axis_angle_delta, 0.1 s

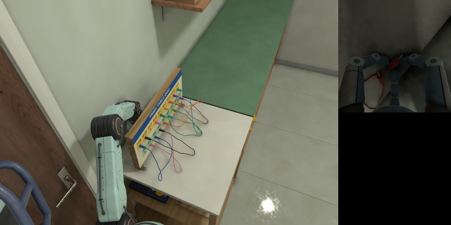R 248 -538 1, 6 0 -100, 100 -5 6, 28, tips 0 -22 133, 19 11 132, -19 11 133. Base. Camera -401 170 1198, 34 -59 -73, -89 -45 -6

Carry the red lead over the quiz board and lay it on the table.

position: 0.0 0.2 0.0; gripper: 2.8; thumb: 0.0 0.0 0.0; index: 0.0 0.0 0.0; middle: 0.0 0.0 0.0
base: 0.0 0.0 0.0
